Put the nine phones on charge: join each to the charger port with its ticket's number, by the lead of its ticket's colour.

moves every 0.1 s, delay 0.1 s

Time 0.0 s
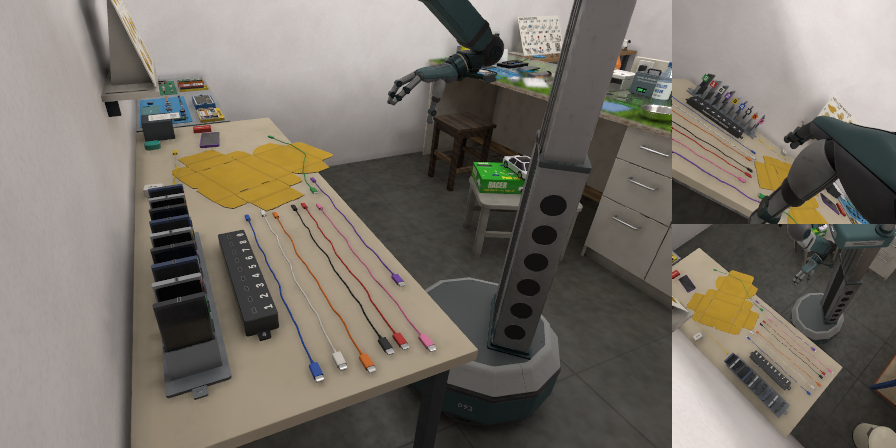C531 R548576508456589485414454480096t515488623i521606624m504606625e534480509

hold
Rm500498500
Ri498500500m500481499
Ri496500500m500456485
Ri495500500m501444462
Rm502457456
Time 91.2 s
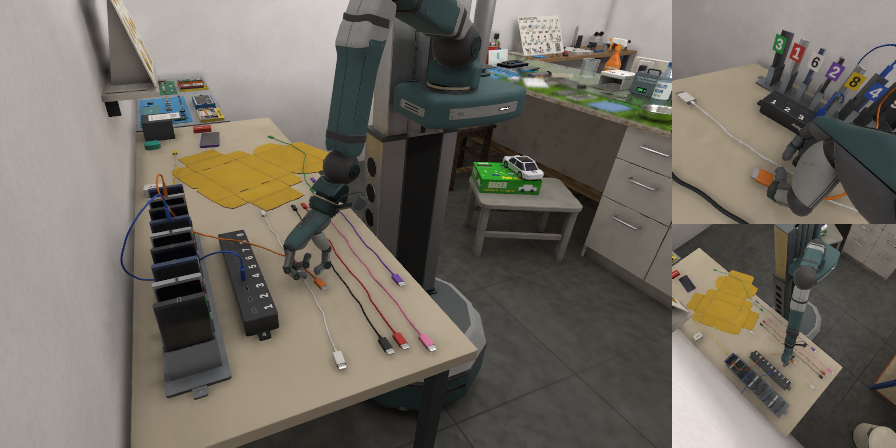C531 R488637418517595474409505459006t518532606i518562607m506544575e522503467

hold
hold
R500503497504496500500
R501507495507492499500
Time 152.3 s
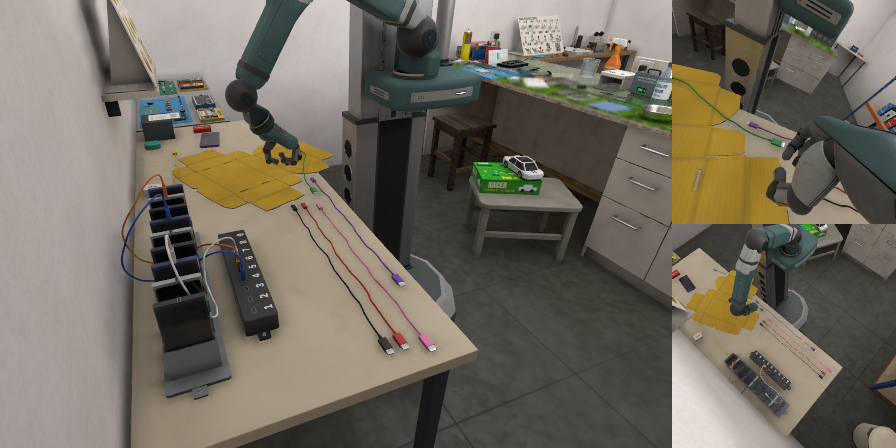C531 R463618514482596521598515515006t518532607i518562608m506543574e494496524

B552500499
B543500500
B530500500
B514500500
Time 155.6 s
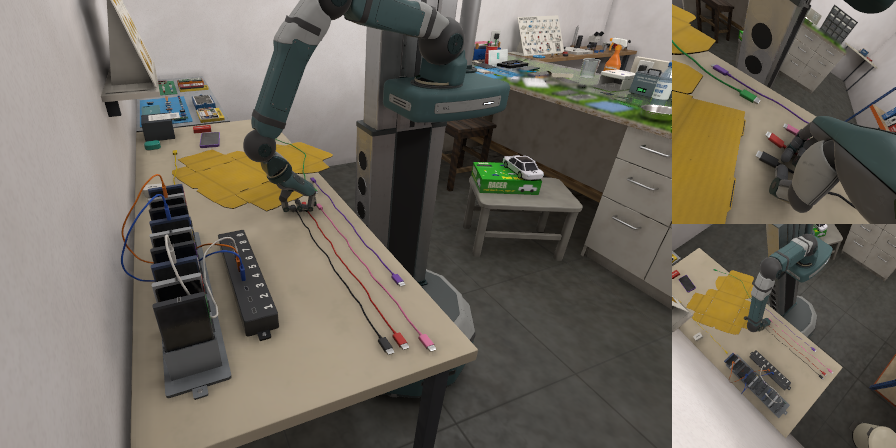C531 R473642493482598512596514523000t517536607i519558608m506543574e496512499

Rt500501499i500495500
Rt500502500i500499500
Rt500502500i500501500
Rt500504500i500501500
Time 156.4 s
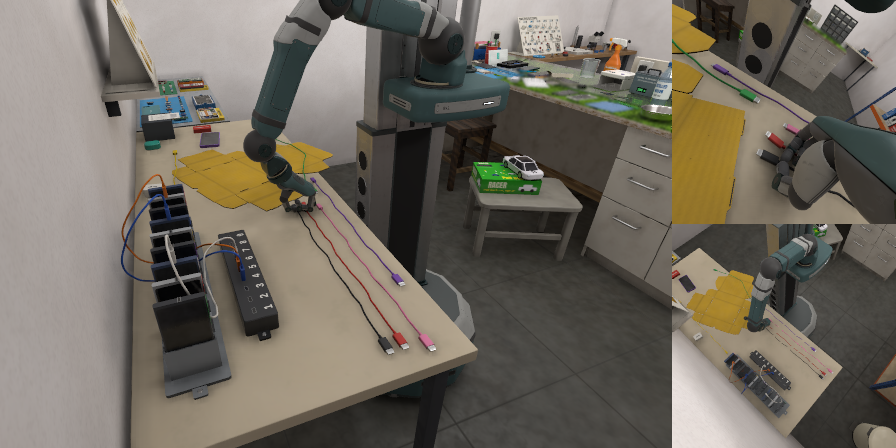C531 R473642493482598512596515523000t517541607i519557608m506544574e496512499

Rt501504497i501495498m500500498
Rm500500497
Rt500505497i500495498
Ri501494497m500500498
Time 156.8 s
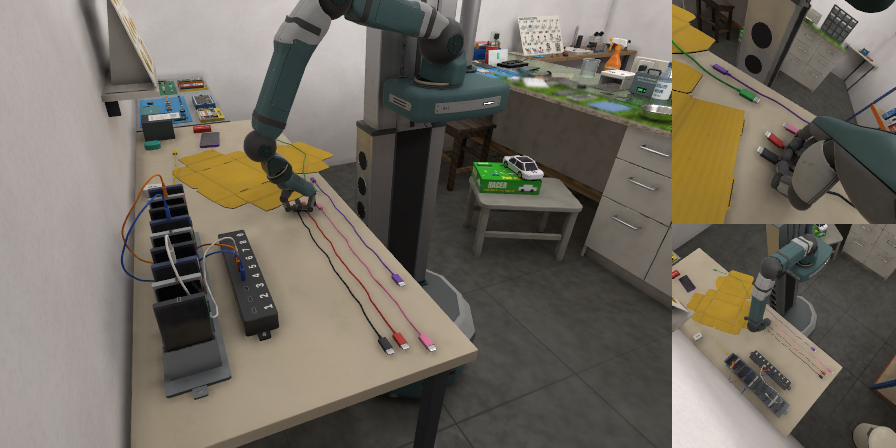C531 R473642493482598512596515523000t518541606i519556607m506544572e496512499

Rt501506496
R499500500t501507496i501493497m500500499
R499498501500500500500
R500497501t501508495i501492496m500500499
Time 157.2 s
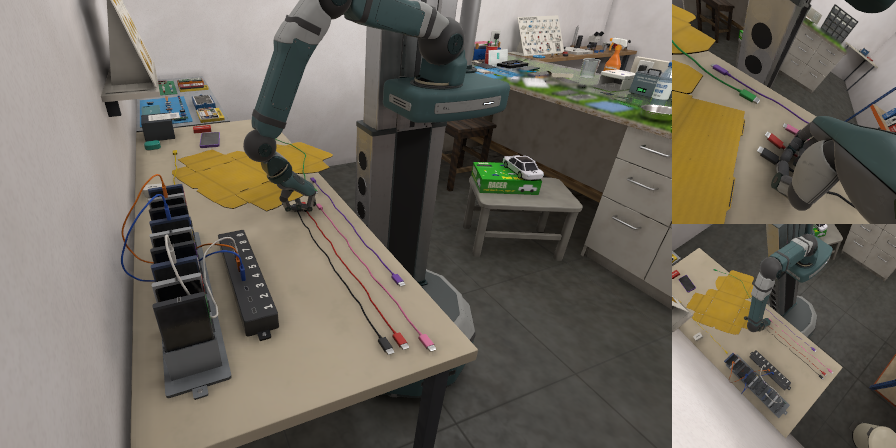C531 R473642493482598512596514523000t518541606i519556608m506544570e496511499

R500495500
R500490500t501510494i502491495m500500499
R500485499500500501500m500500498
R501481495499502507500t501511493i502490494m500500497
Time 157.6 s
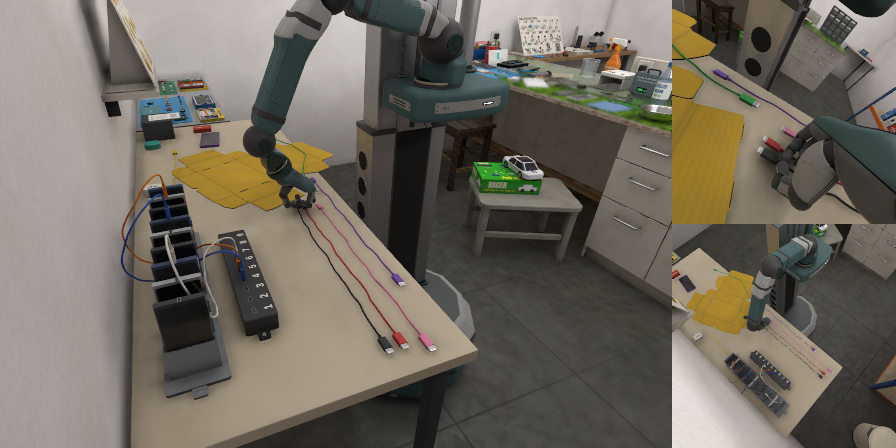C531 R473639494482598512596515523000t518541606i519556608m506544570e497509499

R502479490497505513500i502489494m500500497
R502474486496508519500t502512492i502489493m500500497
R502470483493510521500i502488493
R501469480491510522500
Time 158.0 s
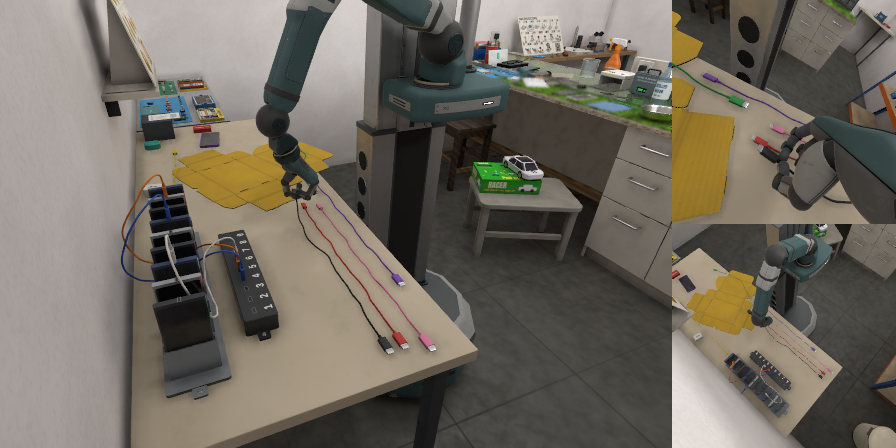C531 R473628488462592509592537513000t517542606i522555608m506544566e504496500

R501470477489511522500t503513492i500488493m500501498
R500472473487511521500
R500473468485510519500
R500476462484509518500t504514491i503488492m500500499
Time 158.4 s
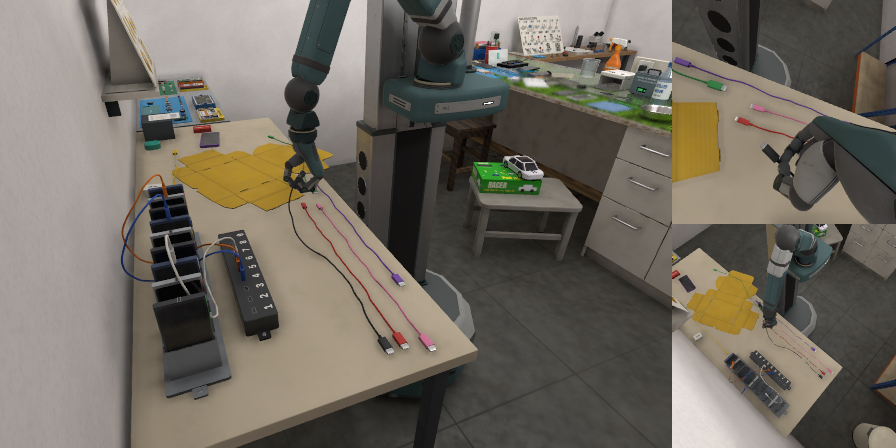C531 R472614475433574501574566487000t516542606i519554607m506545564e520478501

R500478457482508517500t504516489i503486491
R499480452480507516500
R499482448478507514500t504517488i503485490
R499483446477506512500m500500501
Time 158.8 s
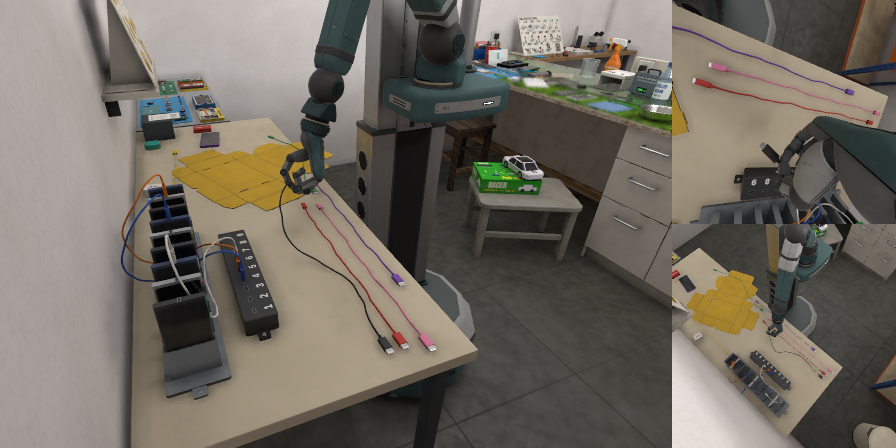C531 R471605458419558492556573462000t516542606i519554607m506545563e526475500

R499483447476506510500t504518488
R499483447475505509500t504518487i503484489m500500502
R498484448474505508500t504519487
R498485449474504506500t505519486i504483488
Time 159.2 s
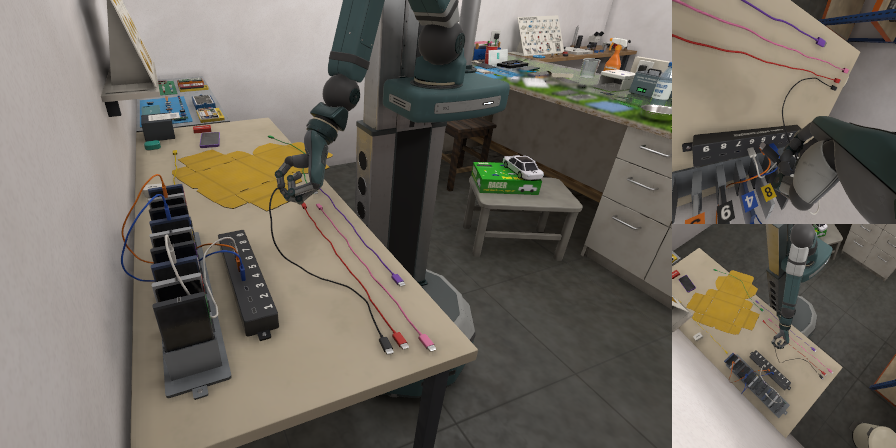C531 R470597436411541482542561433000t516542606i519554607m506545565e530476494

R498484449474503505500t505520486i504482488
R499484449473502504500
R499485451473502503500t505521485i504481487
R498486453474501502500t506522484i505481486
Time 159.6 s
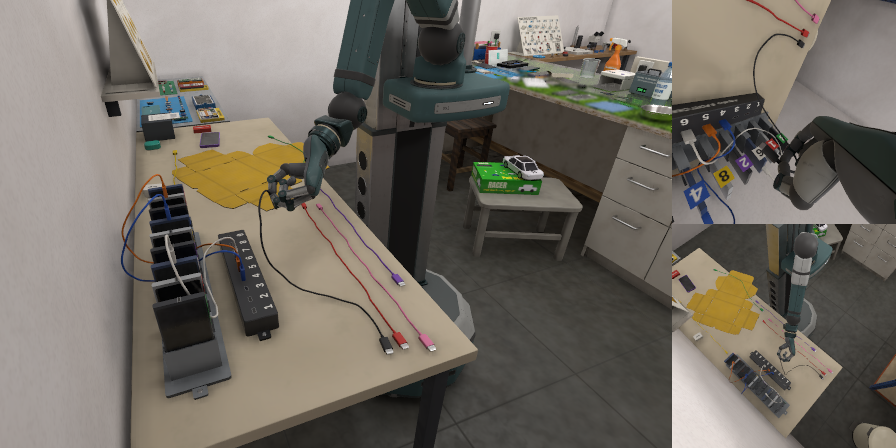C531 R469589414407527474535532412000t516542607i519554608m506544565e530482486

R498487457476500501500t506522483i505480485
R499490465481499500500t506523482
R500493474486499500500i505479484
R501496486t506523481
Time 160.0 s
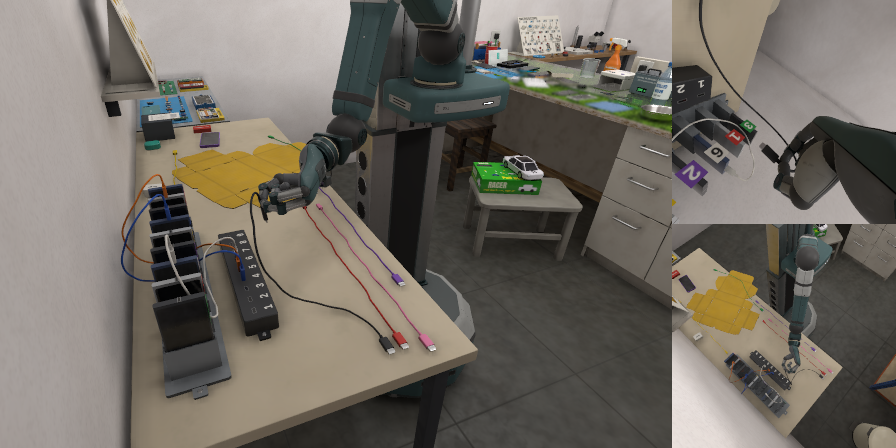C531 R468583397407517467534501406000t516543607i519554608m506544565e529492477

R501499495498499501500t506522483i505480485m500500499
R501500499t505519486i504483488m500501497
Rt504515489i503486491
Rt504515490i503487492
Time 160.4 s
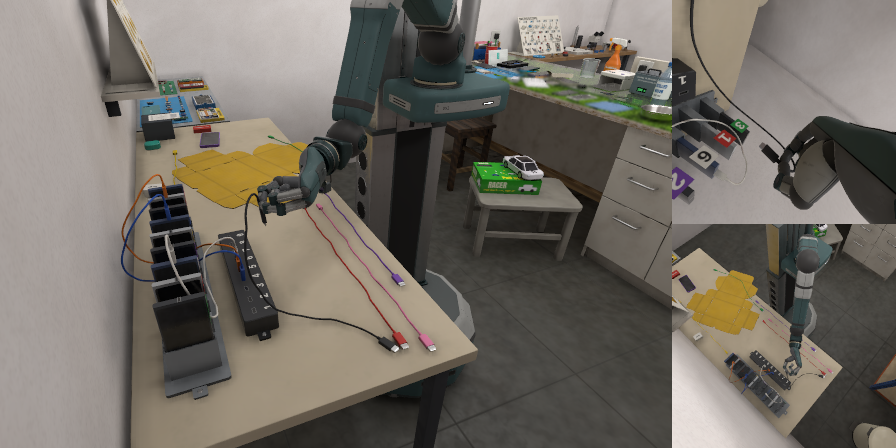C531 R468583395407516466535499406000t516542607i519554608m506545563e529493477

hold
hold
hold
hold
B497500500
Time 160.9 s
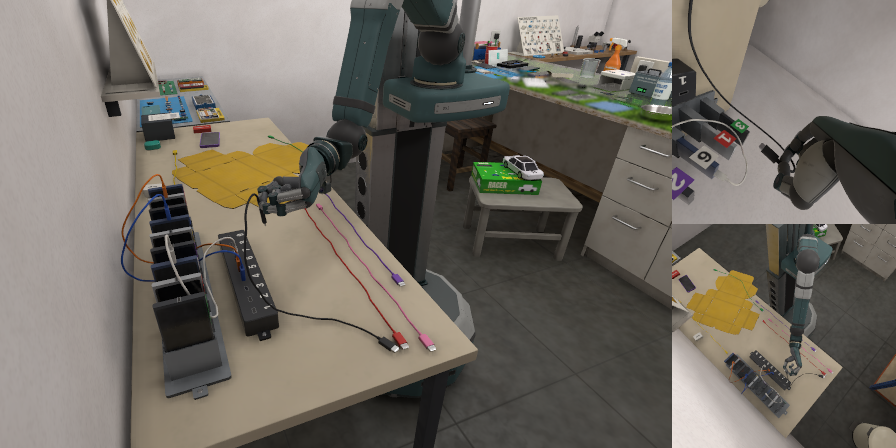C531 R468583395407516466535499406000t516542607i519554608m506545562e529493477

B489500500
B478500500
B467500500
B456500500
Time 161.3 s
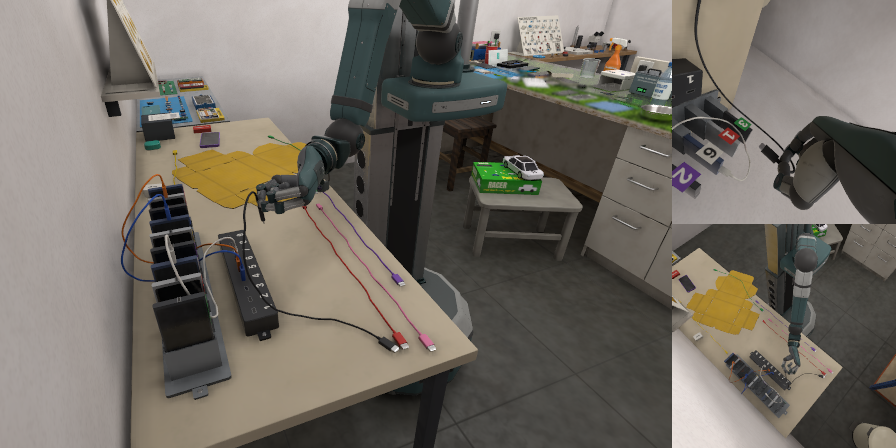C531 R466583399407516466535500406000t516542607i519554608m506545562e527493481

B448500500
B441500500
B437500500
B434500499
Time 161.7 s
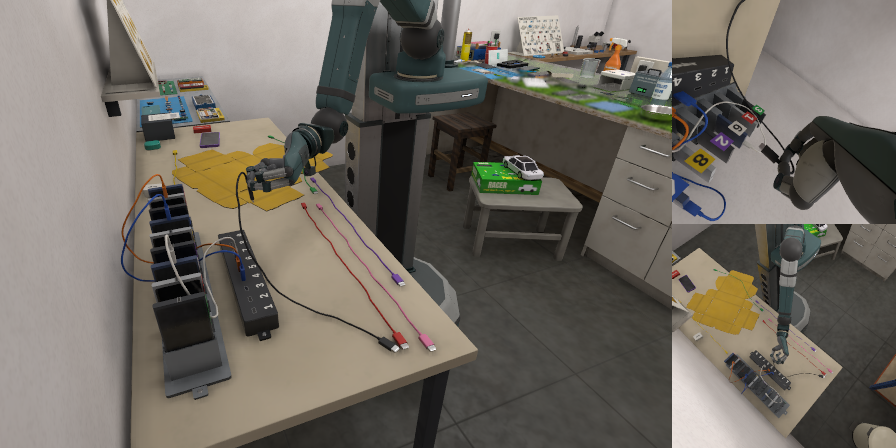C531 R457583423407516466535500406000t516542607i519554608m506545562e516493507

B433500499
B435500500
B439500500
B445500500
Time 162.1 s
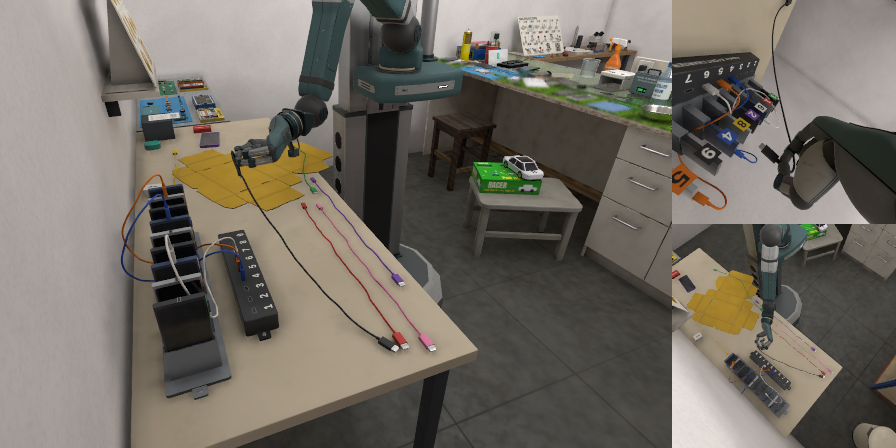C531 R447583446407516466534499406000t516542607i519554608m506545562e508493527

R500500499500500500500 B452500500
R500500500 B461500500
B472500500
B483500500
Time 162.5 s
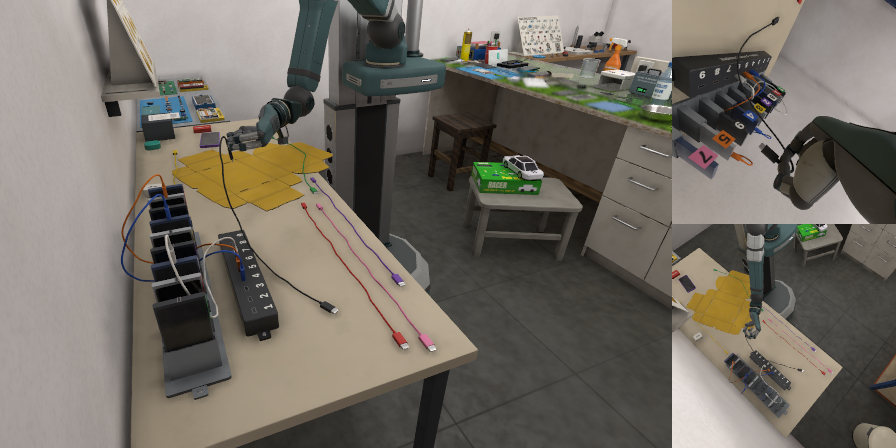C531 R438582467407516466534499406000t516542607i519554608m506545562e499493549

hold
hold
hold
hold
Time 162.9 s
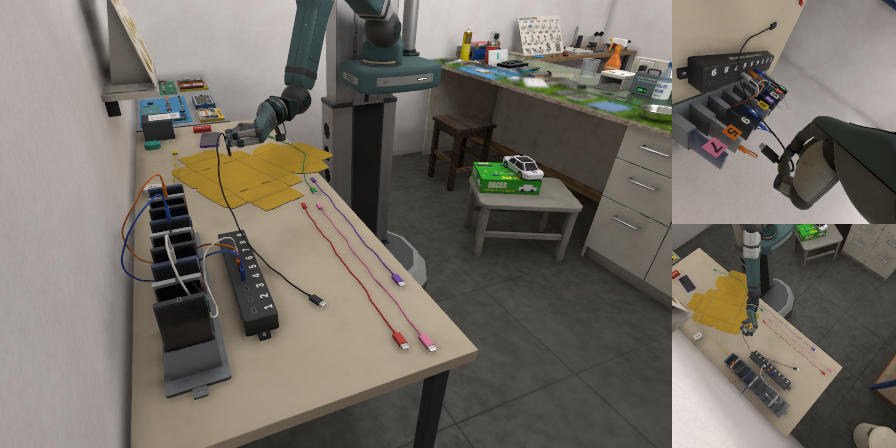C531 R437583470407516466534499406000t516542607i519554608m506545562e498493551

hold
hold
hold
R497500487501499502500
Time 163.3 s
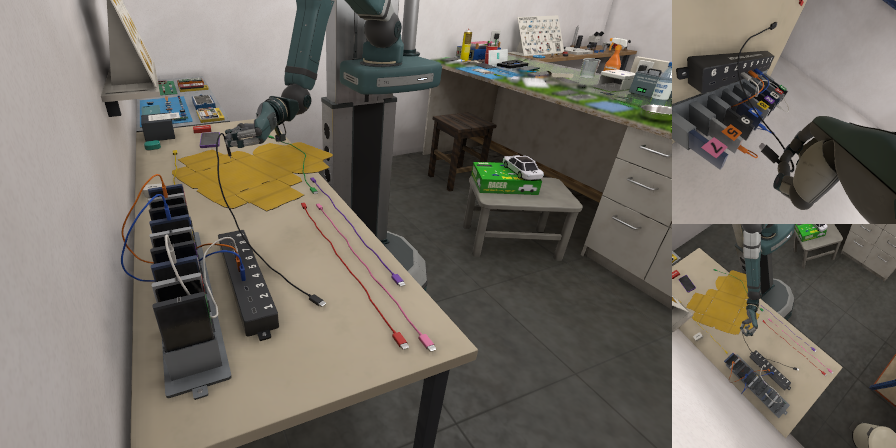C531 R437583470407516466534499406000t516542607i519554608m506545562e498493551

R493500472503498503500
R491501460504497504500
R489500454504497505500t505518487i504484489
R486501452504497505500t505520485i504482487
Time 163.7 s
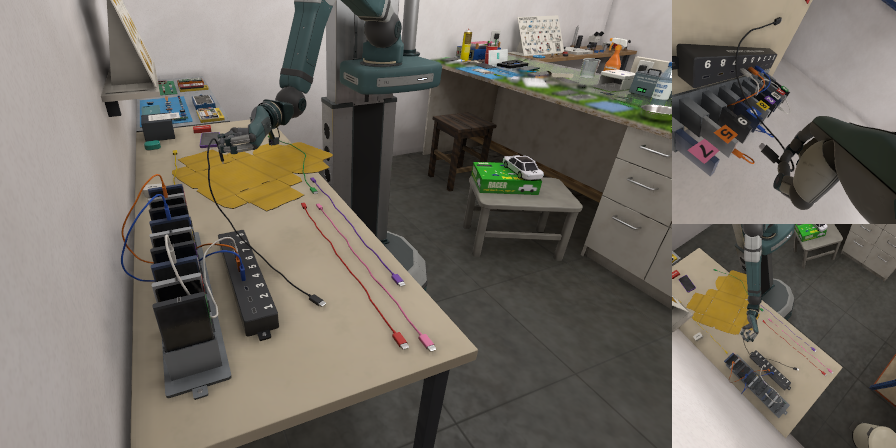C531 R434583457408513464537505407000t516542607i519554608m506545562e497500546

R482503452504498504500t506523482i505479484
R476506457503499503500t507525479i506477481
R472509464t507527476i506475479
R473511473501501500500t507528475i506475478
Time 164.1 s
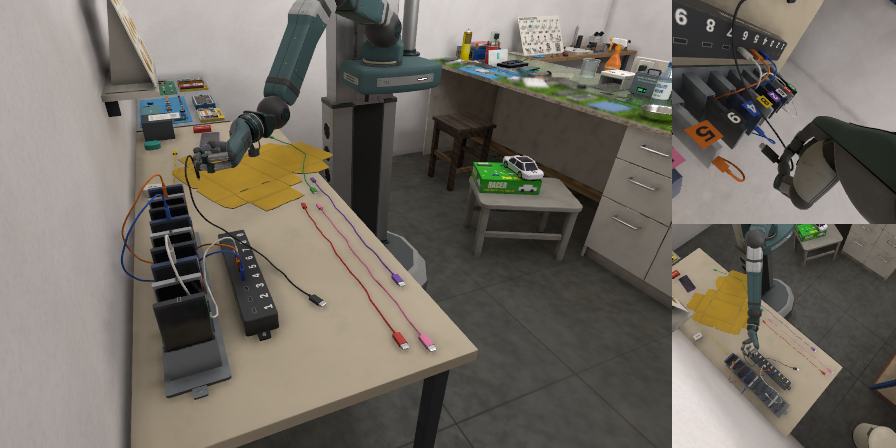C531 R426584439408509462539512409000t516543607i519554608m506545562e495512541

R477513480500501500500
R484511486
R490508490i506474477
R495504495500500500500t507527476i506475479
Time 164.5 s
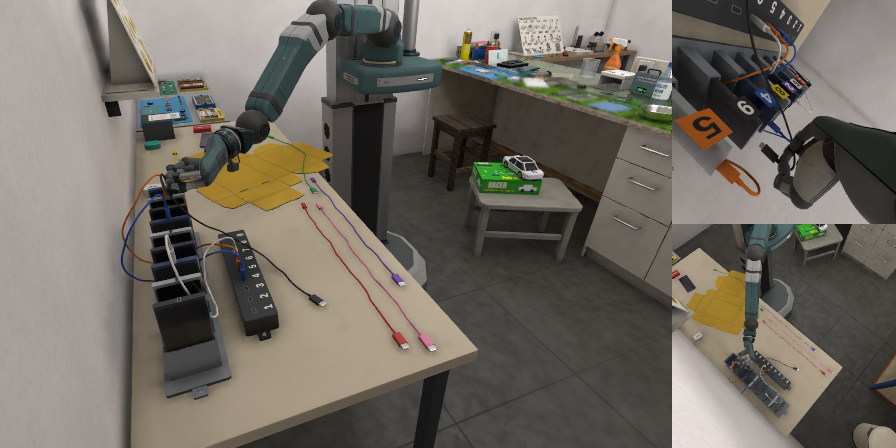C531 R415589430407509464537512408000t516543607i519554608m506545562e492531539

Rt506525479i505477481
Rt506522483i505480485m500500499
Rt505519486i504483488m500501498
Rt504516489i503486491m500500499
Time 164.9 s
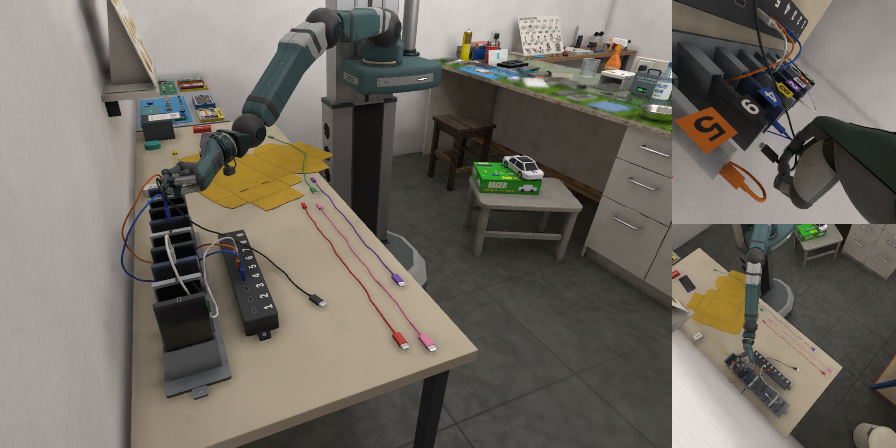C531 R414590429407509464537512408000t516543607i519554608m506545562e492533539

hold
R500501500t504514491i503487492m500499502
R500502500t503512493i502490494
R500504500t503509494i502492495m500499503
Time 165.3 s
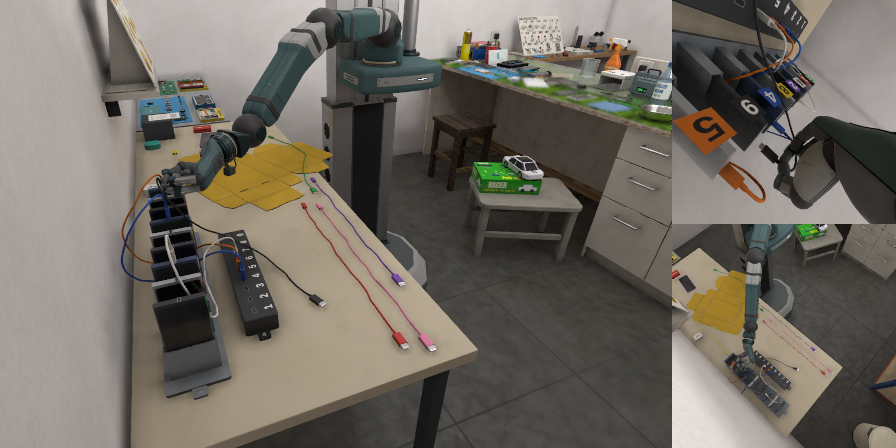C531 R414590429407509464537512408000t516542608i519554609m506545562e492533539

R500504500t503506496i501495497m500499504
R500505500t502506496m500499505
R500504500m500499505
R500504500
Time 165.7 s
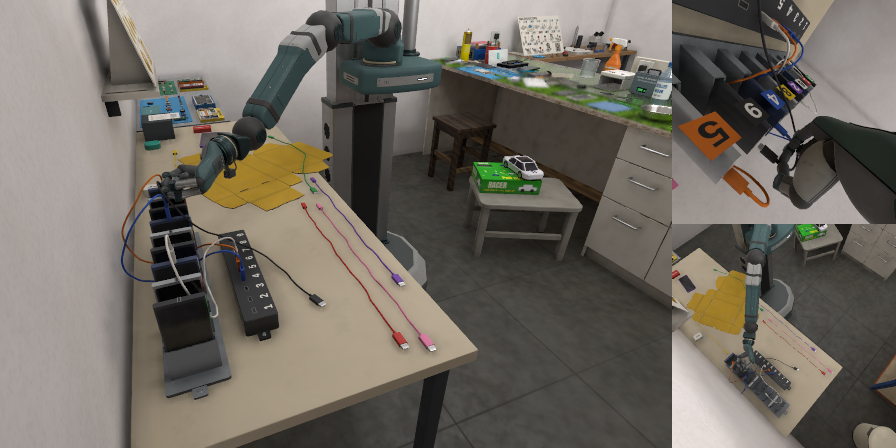C531 R414592429407509464537512408000t516542608i519554609m506544567e492535538

R500504500
hold
R501503500m500500501
Rt503507496
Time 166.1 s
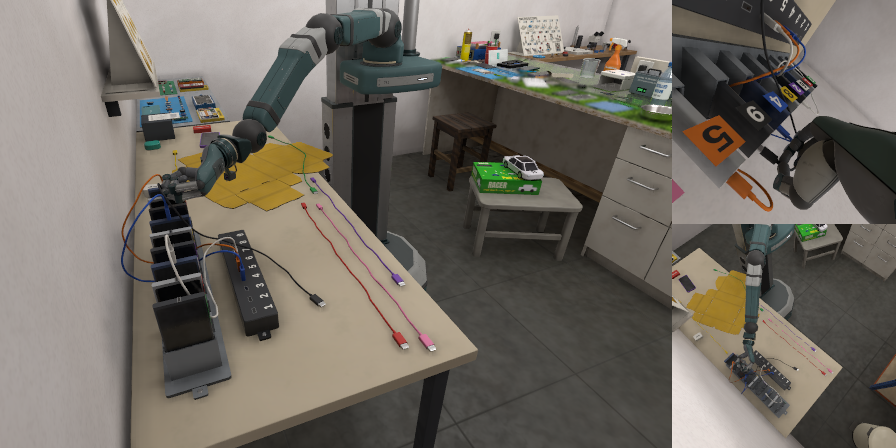C531 R414593429407509464537512408000t516542608i519554609m506543569e492536538

Rt503508495i501493496
hold
R500501500t503509494i501492495
R500498500500500500500
R500497500496501498500t503510494i502491495
